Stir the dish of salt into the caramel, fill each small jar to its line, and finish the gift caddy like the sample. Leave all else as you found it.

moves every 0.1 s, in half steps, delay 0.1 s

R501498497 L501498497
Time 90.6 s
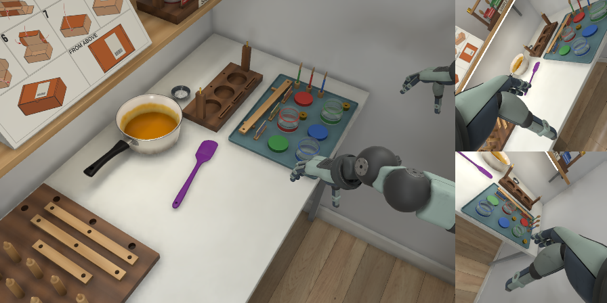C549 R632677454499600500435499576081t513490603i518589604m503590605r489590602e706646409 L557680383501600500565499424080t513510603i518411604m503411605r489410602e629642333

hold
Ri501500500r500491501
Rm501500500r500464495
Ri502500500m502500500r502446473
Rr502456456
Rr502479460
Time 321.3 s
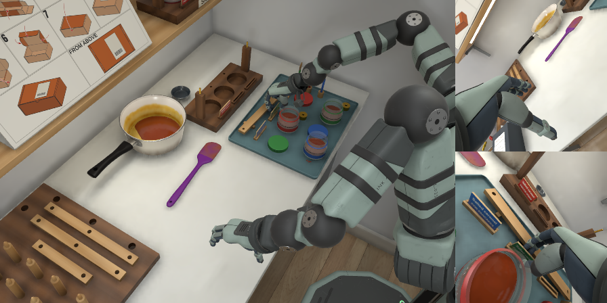C549 R547733502500600500414500551019t513524604i520555606m506555605r492534555e630653497 L515699359500600500585500448080t513510603i518411604m503410605r489410602e579609368

R498498496
hold
hold
hold
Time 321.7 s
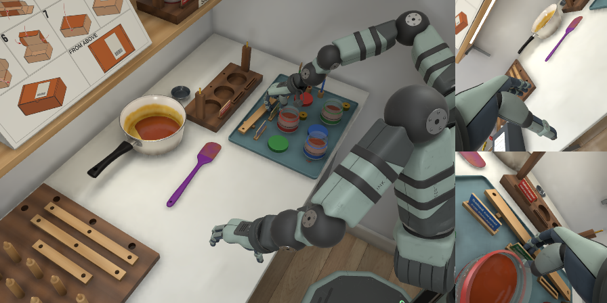C549 R547733502500600499414500551019t513524604i520555606m506555605r492534555e630653497 L515699359500600500585500448080t513510603i518411604m503410605r489410602e579609368

hold
Rt499501500i500496499m500498500
Rt499504500i500494499m500495500
Ri500494500
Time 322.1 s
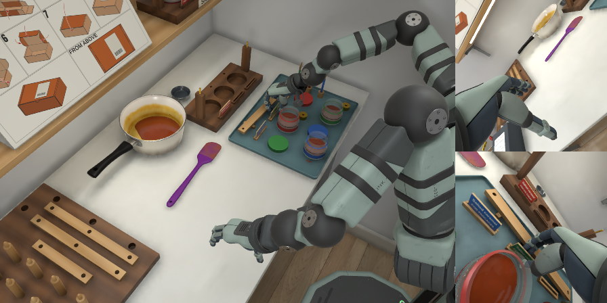C549 R547733502500600499414500551017t513524604i520553605m506554605r492534555e630653497 L515699359500600500585500448080t513510603i518411604m503410605r489410602e579609368

Rt500504500i500496500m500495500
Rt500503500i500496500m500495500
Rt500503500i500495500m500495500
Rt500504500i500495500m500495500
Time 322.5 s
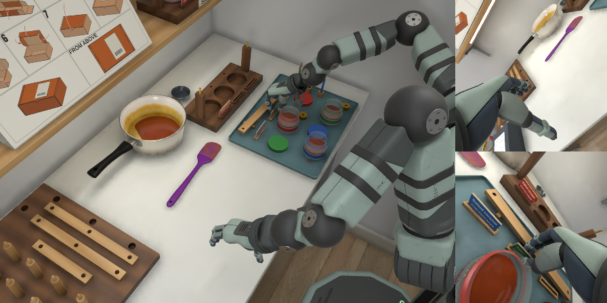C549 R547733502500600499414500551006t513529604i520547605m506548605r492534555e630653497 L515699359500600500585500448080t513510603i518411604m503410605r489410602e579609368

Ri500495500m500495500
Rt500504500
Rt500502499i499498499m499499499
Rt501507497i499497498m499498498r500500498
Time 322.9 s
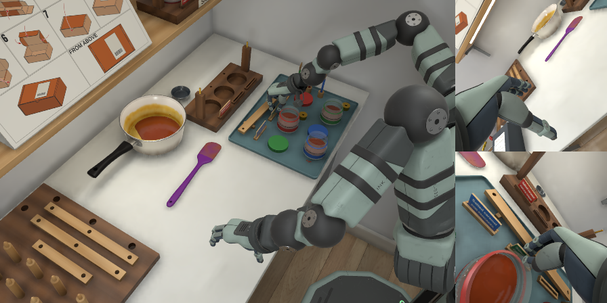C549 R547733502500600499414500551000t512531605i520544606m506544606r492534555e630653497 L515699359500600500585500448080t513510603i518411604m503410605r489410602e579609368

hold
Rt501508498i499496499m500497499r500500497
Rt501506499
R502494499m500496499r500500498
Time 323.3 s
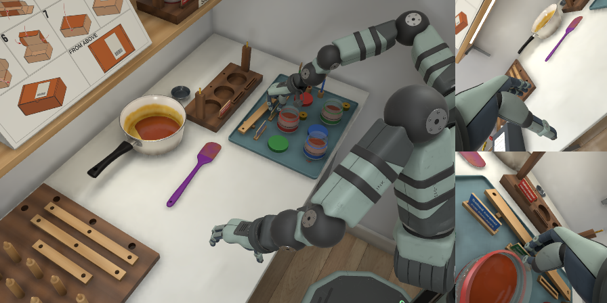C549 R547733502500600499414500551000t513532604i520544606m505544605r492534553e630653497 L515699359500600500585500448080t513510603i518411604m503410605r489410602e579609368

R502480499r500500498
R499464498502500499500e501490497
R488448502504500498500t501507497r500500498
R470444511505500497500
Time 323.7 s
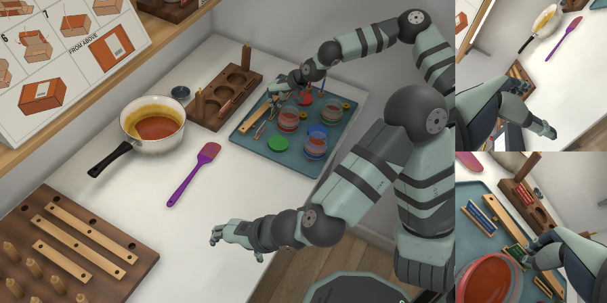C549 R547729502500600500414500551000t513531605i520543606m505543605r492534551e630651497 L515699359500600500585500448080t513510603i518411604m503410605r489410602e579609368

R441454522511500494500
R419470531513500491500t500507498r500501499
R408480535515502490500
R408482535518502491500
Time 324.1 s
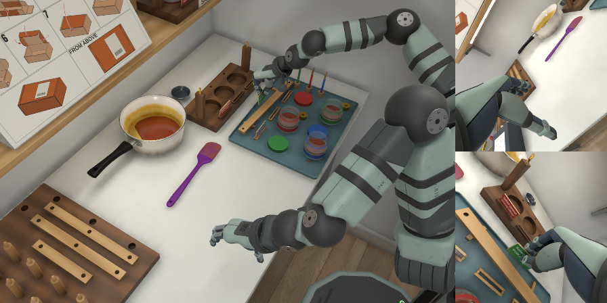C549 R535720507504600506414500551000t513531604i520543606m505543605r492534549e619647490 L515699359500600500585500448080t513510603i518411604m503410605r489410602e578609368

R423492530515500494500
R444504523512500496500
R471516513
R493520504
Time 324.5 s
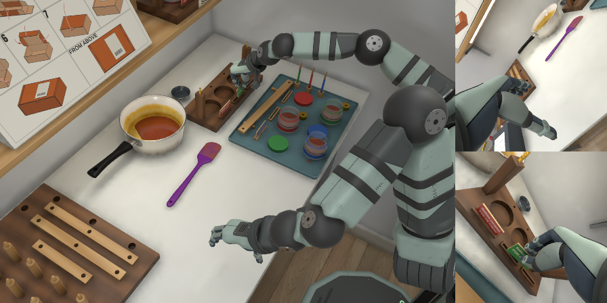C549 R518719514510598516414501551000t512531604i520543606m505543606r492535549e600654476 L515699359500600500585500448080t513510603i518411604m503410605r489410602e579609368

R503514501
hold
hold
R504498498
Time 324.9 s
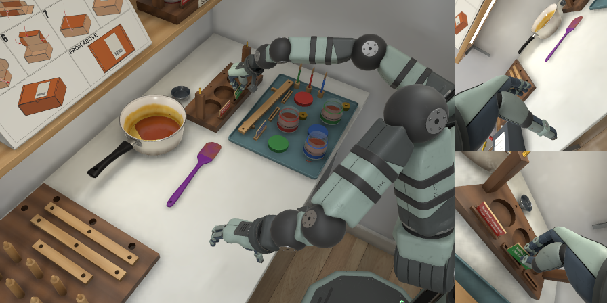C549 R517722514510598517414500552000t512531604i520543606m505543606r492535549e598657474 L515699359500600500585500448080t513510603i518411604m503410605r489410602e579609367

hold
hold
hold
R504502498506500508500
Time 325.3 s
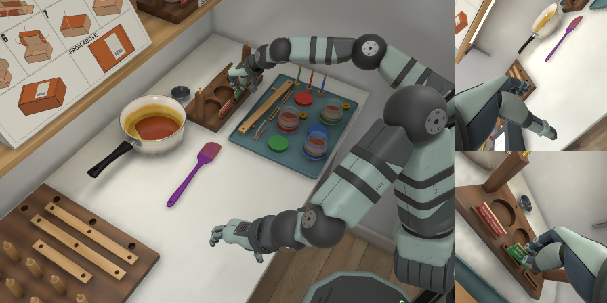C549 R517722514510598517414500552000t512531604i520543606m505543606r492535549e598657475 L515699359500600500585500448080t513510603i518411604m503410605r489410602e578609367

R502504495512500514500
R503502496509500513500
R504500498
R503502501
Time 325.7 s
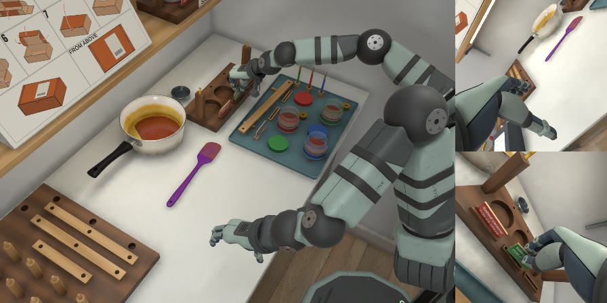C549 R517723514503597523415490551000t512531604i520543606m505543606r492535549e601655478 L515699359500600500585500448080t513510603i518411604m503410605r489410602e578609367

R500502500
R500502500
R501502502
R502504504
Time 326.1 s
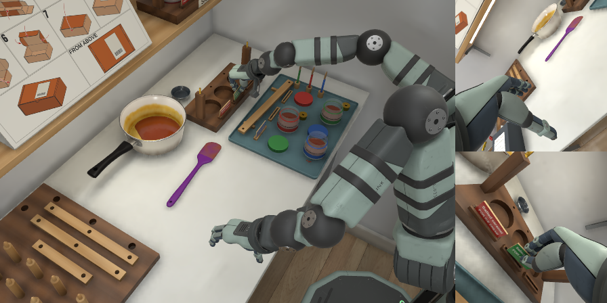C549 R516724514503597523415490551000t512531604i520543606m505543606r492535549e601655478 L515699359500600500585500448080t513510603i518411604m503410605r489410602e578609368

R501504502
R501502502
R501502502
R502502499
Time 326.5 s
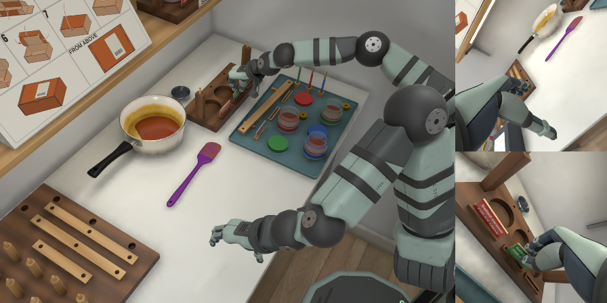C549 R516724515503597522415490551000t512531604i520543606m505543606r492535549e601656478 L515699359500600500585500448080t513510603i518411604m503410605r489410602e578609367

R504502495
R503502494
R502502495
R503504496495502503500
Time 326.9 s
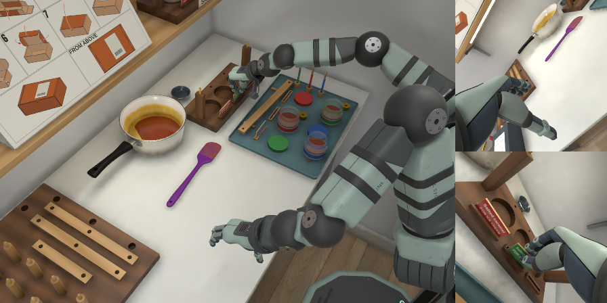C549 R516725514503597523415490551000t512531604i520543606m505543606r492535549e600657478 L515699359500600500585500448080t513510603i518411604m503410605r489410602e578609368

R504502500489502506500
R505502502489500508500
R505500502489500508500
R505500502489500508500
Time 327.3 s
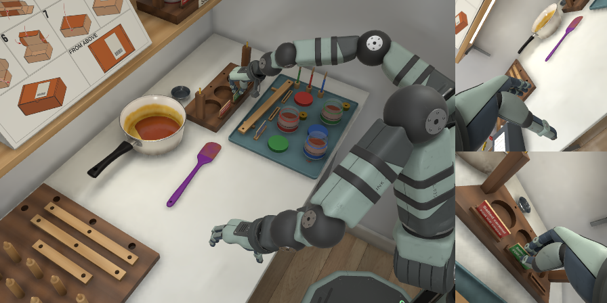C549 R516726514499599516415490552000t512531604i520543606m505543606r492535549e602657480 L515699359500600500585500448080t513510603i518411604m503410605r489410602e578609367

R504502503488500507500
R505504504488500507500
R506502503489500508500
R505500502
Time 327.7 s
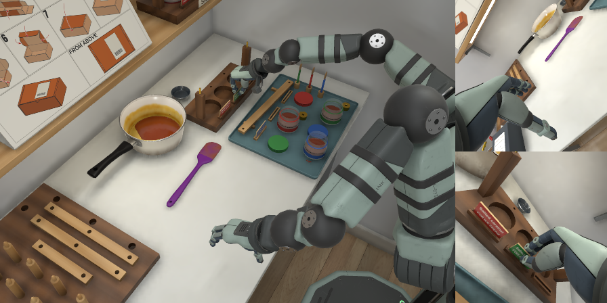C549 R516727515493600507416491553000t512531604i520543606m505543606r492535549e605658483 L515699359500600500585500448080t513510603i518411604m503410605r489410602e578609367

hold
hold
hold
hold
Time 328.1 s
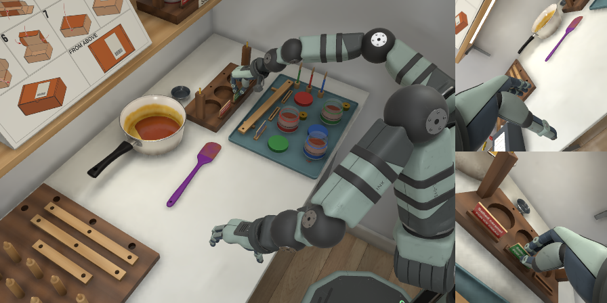C549 R517727515492600505416490554000t512531604i520543606m505543606r492535549e607659485 L515699359500600500585500448080t513510603i518411604m503410605r489410602e578609367

hold
R504500498
hold
hold
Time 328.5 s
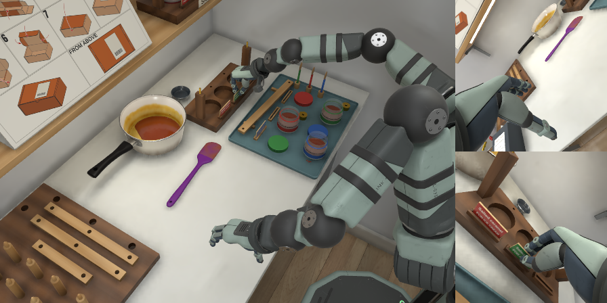C549 R517727515492600505416490554000t512531604i520543606m505543606r492535549e607659485 L515699359500600500585500448080t513510603i518411604m503410605r489410602e578609368

hold
Rt500503499i500498499m500498499
Rt501500500i500499500m500499500
Rt500499500i500501500m500501500
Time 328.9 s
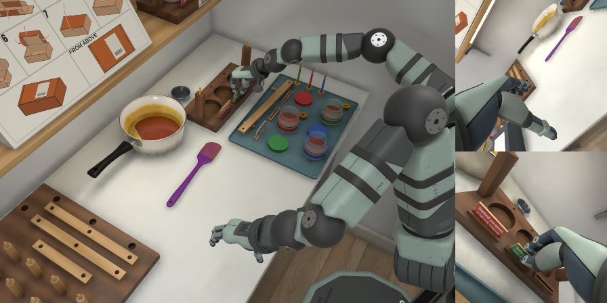C549 R517727515492600505416490554000t512531604i520543606m505544606r492535549e607659485 L515699359500600500585500448080t513510603i518411604m503410605r489410602e578609368

hold
Rt500499500i499501500m500502500
Rt500499500i500504500m500502500
Rt500495500i501508500m500505500
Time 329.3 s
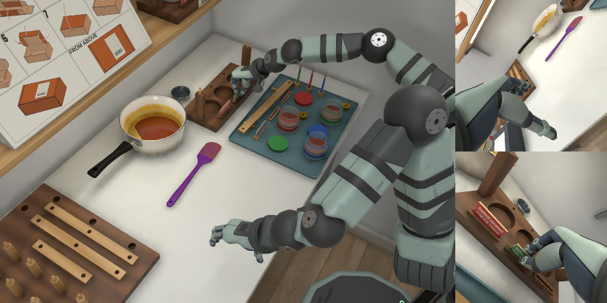C549 R517727515492600505416490554002t512529605i519543606m505545606r492535549e607659485 L515699359500600500585500448080t513510603i518411604m503410605r489410602e578609368

Rt500491500i501516499m500510500r500499503
Rt500493500i501514500m500508500r500499505
Rt500497500i500507499
Rt500501500r500500504
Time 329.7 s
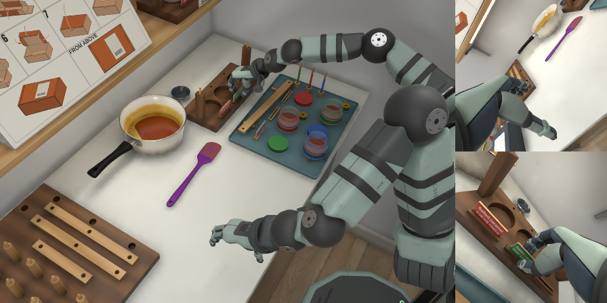C549 R517727515492600505416490554021t512522605i520556606m505554606r492534552e607659485 L515699359500600500585500448080t513510603i518411604m503410605r489410602e578609368

Rt500502500i500498500
hold
Ri500499500
hold
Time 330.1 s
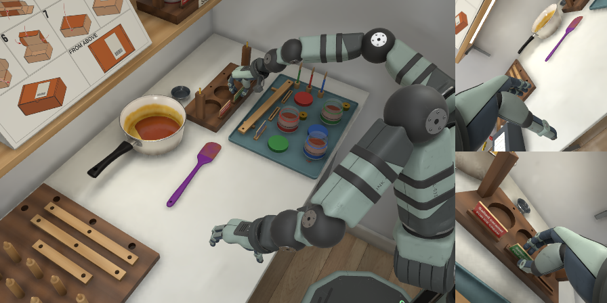C549 R517727515492600505416490554019t512523605i520555606m505554606r492534555e607659485 L515699359500600500585500448080t513510603i518411604m503410605r489410602e578609367

hold
hold
hold
hold
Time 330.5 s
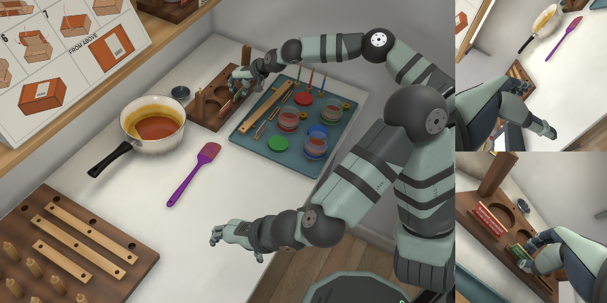C549 R517727515492600505416490554018t512524605i520554605m505554606r492534555e607659485 L515699359500600500585500448080t513510603i518411604m503410605r489410602e578609367

hold
hold
hold
hold
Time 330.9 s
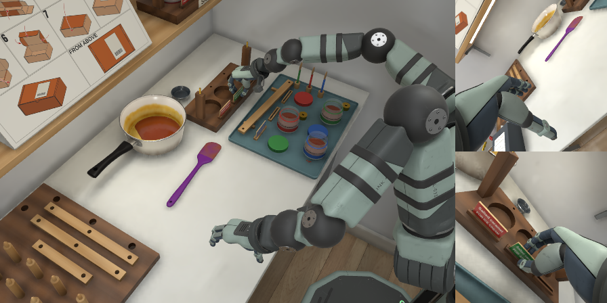C549 R517727515492600505416490554018t512524605i520554605m505554606r492534555e607659485 L515699359500600500585500448080t513510603i518411604m503410605r489410602e578609367

hold
hold
R504472498e500496500
R505448493
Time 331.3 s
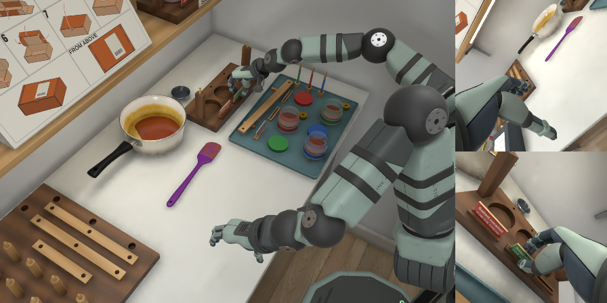C549 R517727515492600505416491554018t512524605i520554605m505554606r492534555e607659485 L515699359500600500585500448080t513510603i518411604m503410605r489410602e578609367

R517448468497500499500
R530462437495502496500
R542484417496504493500
R545502406496504493500
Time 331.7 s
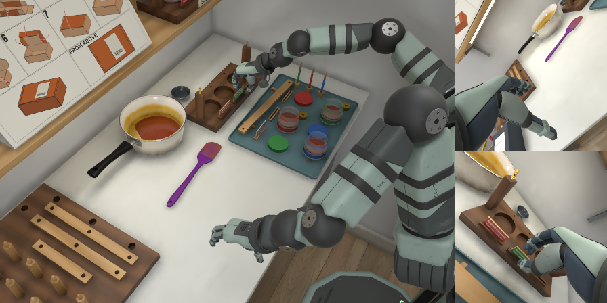C549 R521718506494600503416493554018t512524605i520554605m505554606r492534555e611652486 L515699359500600500585500448080t513510603i518411604m503410605r489410602e579609367

R545512406496504493500
R544512409496502493500
R538510419497502495500
R528506438498502496500e494498494
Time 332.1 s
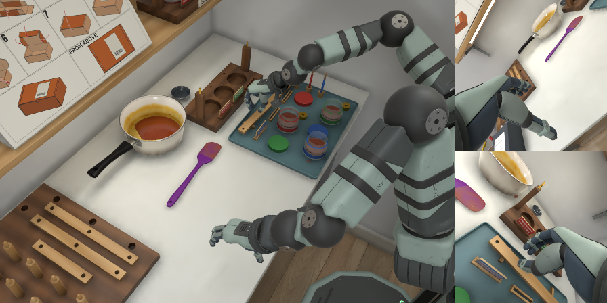C549 R531720487498600501417498556018t512524605i520554605m505554606r492534555e614646486 L515699359500600500585500448080t513510603i518411604m503410605r489410602e578609368

R518504466
R508502489
hold
hold
